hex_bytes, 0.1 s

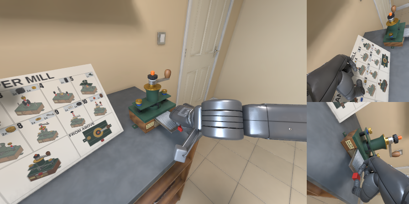R 111 306 315, 30 87 39, -64 -12 76, 6, tips 18 32 107, 18 60 109, 6 45 63, -10 43 56, -22 42 51. L -316 60 179, 0 100 0, 0 0 -100, 14, tips 17 -27 106, 17 -68 108, 6 -44 74, -10 -40 66, -21 -39 59. Base. Head 0 17. Camera 364, 0 52 85, 100 0 0

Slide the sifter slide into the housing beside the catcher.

7FB80E813800800800FFF800800800800800800800800800800800800800800800800800800800800800D8B800800800800800800800800800800800800800800800800800800800800
